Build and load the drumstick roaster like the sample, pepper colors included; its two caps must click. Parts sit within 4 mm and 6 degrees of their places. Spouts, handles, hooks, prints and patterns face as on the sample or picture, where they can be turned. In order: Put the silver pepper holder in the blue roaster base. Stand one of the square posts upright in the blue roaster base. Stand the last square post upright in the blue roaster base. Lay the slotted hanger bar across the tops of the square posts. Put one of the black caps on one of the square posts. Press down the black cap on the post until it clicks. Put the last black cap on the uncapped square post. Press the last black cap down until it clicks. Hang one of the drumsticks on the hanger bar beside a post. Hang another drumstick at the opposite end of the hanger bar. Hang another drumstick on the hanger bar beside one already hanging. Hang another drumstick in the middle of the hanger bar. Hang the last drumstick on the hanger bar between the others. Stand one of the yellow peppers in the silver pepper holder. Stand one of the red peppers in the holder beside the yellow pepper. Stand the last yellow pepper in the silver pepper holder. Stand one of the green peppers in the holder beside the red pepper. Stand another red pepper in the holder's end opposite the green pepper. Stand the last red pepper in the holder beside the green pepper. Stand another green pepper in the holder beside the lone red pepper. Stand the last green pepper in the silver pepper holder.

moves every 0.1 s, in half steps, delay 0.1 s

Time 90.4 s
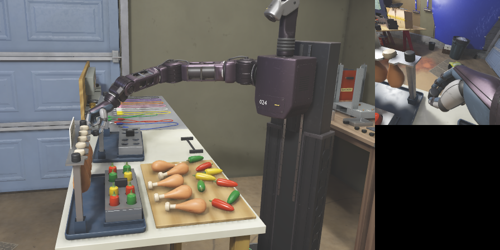C515 R420585560505587451400500491015t512526604i520554606m506552605r492534549l483533544e486543636

R495384556
R493408577t505527488l500501499
R487448602
R487484613t505524490i497485494m501489495r499501499
R489516600t503519493i497487495m502492496
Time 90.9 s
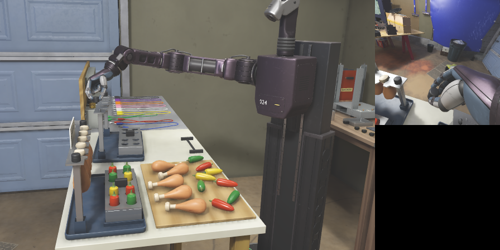C515 R418563578505587451400500491013t512527604i521554606m503551605r492535548l482534543e490539648

R492536575l500501500
R496546542r500501499
R499546516
R502530502
hold
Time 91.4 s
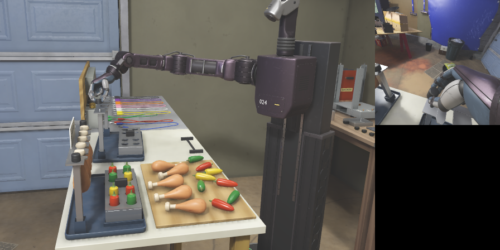C515 R416573592505587451400500490014t513526604i521554606m506552605r492536547l482535543e493542654

hold
hold
R502498500503500504500
R504498499505500507500
R504498501508500509500
